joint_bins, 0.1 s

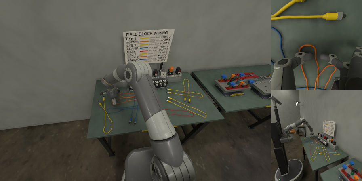R joints -12 55 19 82 -45 50 31, 671 258 6, 12 -5 -99, 99 3 12, 19, tips 0 -23 158, 30 122 159, 0 20 160, -30 122 159. Torso joints 797. Base. Head -8 47. Camera 18 146 816, 67 -9 -73, -14 -99 0

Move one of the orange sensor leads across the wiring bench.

128 128 128 128 128 128 128 34 128 128 128 128 129 127 128 128 128 128 128 128 128 128 128 128 128 128
